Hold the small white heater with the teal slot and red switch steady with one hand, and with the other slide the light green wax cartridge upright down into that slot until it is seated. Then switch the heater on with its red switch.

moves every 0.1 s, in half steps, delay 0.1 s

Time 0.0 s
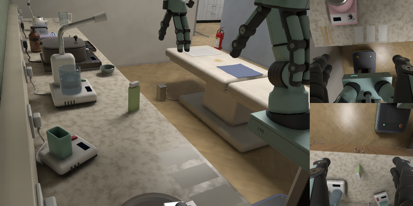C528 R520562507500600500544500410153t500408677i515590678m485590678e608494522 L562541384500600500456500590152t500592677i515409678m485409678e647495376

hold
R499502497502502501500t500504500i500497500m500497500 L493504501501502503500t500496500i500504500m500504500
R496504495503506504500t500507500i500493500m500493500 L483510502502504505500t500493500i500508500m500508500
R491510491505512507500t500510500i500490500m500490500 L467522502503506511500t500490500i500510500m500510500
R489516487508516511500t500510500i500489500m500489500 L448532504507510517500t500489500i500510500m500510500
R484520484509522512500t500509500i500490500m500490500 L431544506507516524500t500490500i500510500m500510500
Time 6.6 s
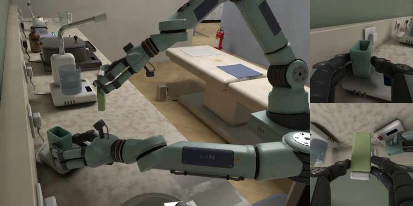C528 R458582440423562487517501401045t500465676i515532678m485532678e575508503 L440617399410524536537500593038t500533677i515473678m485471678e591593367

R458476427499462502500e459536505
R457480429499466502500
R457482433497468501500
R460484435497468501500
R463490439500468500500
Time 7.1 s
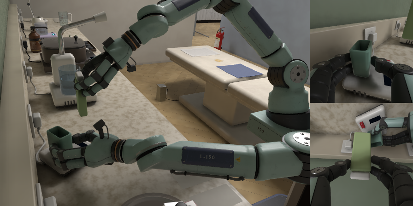C528 R448577421430562464546500411045t500465676i515532678m485532678e563520503 L440617399410524536537500593038t500533677i515473678m485471678e591592367

R465494442500468500500e443576496
R469498449499468502500e446580495
R471502457499468502500e452576488
R475504459499468502500e457574474
R478506465499470502500e466564466
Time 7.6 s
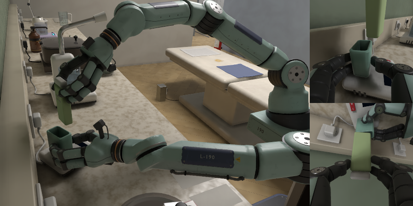C528 R440576407444562445570500429045t500465676i515532678m485532678e549540498 L440617399410524536537500593038t500533677i515473678m485471678e591592367

R483506473499476502500
R489502483499486502500
hold
hold
hold
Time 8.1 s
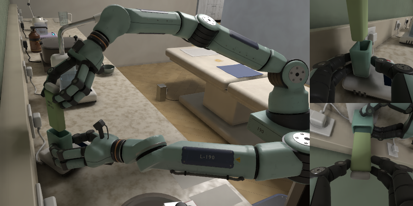C528 R437577402451562439578500437045t500465676i515532678m485532678e546548492 L440617399410524536537500593038t500533677i515473678m485471678e591593367

R501504503500498500500
R501512503500496500500
R499520502500496500500
R500526500500496500500 Lt500483494i500511497m500512497
R500534500501496498500
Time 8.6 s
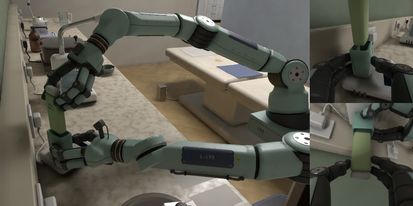C528 R437580403452562438579500439045t500465676i515532678m485532678e545549493 L440617399410524536537500593038t500533677i515473678m485471678e591593367

R501542503
R502550501
R500554500
R501552498
R500544500
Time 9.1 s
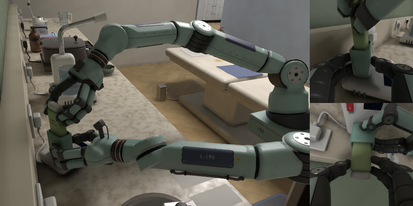C528 R437593403453562437580500440045t500465676i515532678m485532678e544554496 L440617399410524536537500593038t500533676i515473678m485471678e591593367

R502528501
R502516501
R500506500
hold
hold
hold
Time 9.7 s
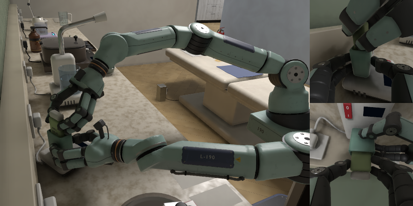C528 R437599403453562437580500440045t500465676i515532678m485532678e543556497 L440617399410524536537500593038t500533676i515473678m485471678e591593367

hold
R500504500t500508499i500493499m500494499 Lt500491498i500506499m500506499
R500502500t500501500i500499500m500499500 Lt500499500i500501500m500501500
Rt500499500i500501500m500501500 Lt500501500i500499500m500499500
hold
Rt500499500i500501500m500501500 L504498497t500500499i500499500m500499500
Ri500501500m500501500 L508496493t500501500i500499500m500499500
Rt500495500i500505500m500505500 L521492482t500504500i500494500m500495500
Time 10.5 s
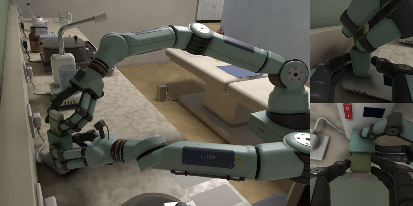C528 R437599403453562437580500440049t500462676i515534678m485534678e543556497 L441617399410524536537500593043t500536676i515471678m485469678e592592365

Rt500491500i500510500m500510500 L536490476t500509500i500489500m500490500
R502498501t500488500i500512500m500512500 L545486468t500511500i500486500m500488500
R509500509t500488500i500513500m500513500 L554474468t500512500i500486500m500487500
R513502518t500489500i500512500m500512500 L561462467t500511500i500487500m500488500
R518502526t500489500i500512500m500512500 L569454469t500509500i500489500m500489500
